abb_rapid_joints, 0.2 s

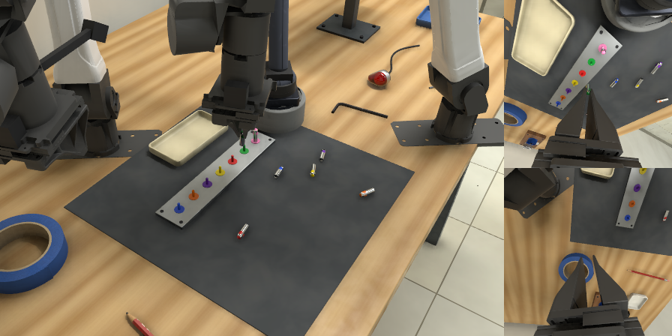R joints -1 -10 113 82 87 17, 226 -282 129, -7 5 -100, 32 95 3, 18. L joints 76 21 89 63 96 62, 128 -66 71, 12 -8 -99, 24 97 -5, 6. Camera 728 -98 530, -74 6 -67, 7 100 1
T_ROB_R: MoveAbsJ [-1.3,-10.3,112.6,81.9,87.2,16.9], vmax, fine, tool0;
T_ROB_R: g_MoveTo 17.7;
T_ROB_L: MoveAbsJ [76.0,21.3,89.4,63.3,95.6,61.8], vmax, fine, tool0;
T_ROB_L: g_MoveTo 6.5;

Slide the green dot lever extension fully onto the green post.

T_ROB_R: MoveAbsJ [-1.3,-10.3,112.6,81.9,87.2,16.7], vmax, fine, tool0;
T_ROB_L: MoveAbsJ [77.2,23.6,89.3,65.2,91.9,65.8], vmax, fine, tool0;
T_ROB_L: g_MoveTo 0.0;
